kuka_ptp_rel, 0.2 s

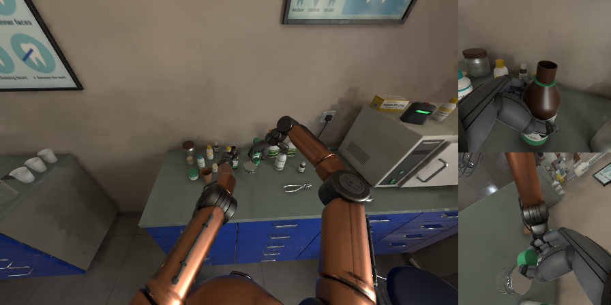R joints 33 70 77 55 -52 80 -62, 602 -168 215, 0 0 -100, 17 98 0, 23, tips 13 20 105, 20 55 105, 5 55 105, -8 36 46. L joints -33 95 -55 46 153 4 -44, 771 -69 91, 53 -62 -58, -76 -65 0, 56, tips 13 -2 105, 18 -70 105, 4 -71 105, -10 -71 102. Torso joints 201. Camera 66 -5 720, 76 -4 -64, -6 -100 0

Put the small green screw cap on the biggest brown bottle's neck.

R: GRIP(8.0)
L: GRIP(51.6)
L: SET_thumb({thumb_x 0.0, thumb_y -1.3, thumb_z 0.1})
L: SET_index({index_x 0.0, index_y 1.5, index_z 0.0})
L: SET_middle({middle_x 0.0, middle_y -4.2, middle_z 0.1})
L: SET_ring({ring_x 0.0, ring_y 3.1, ring_z 0.0})
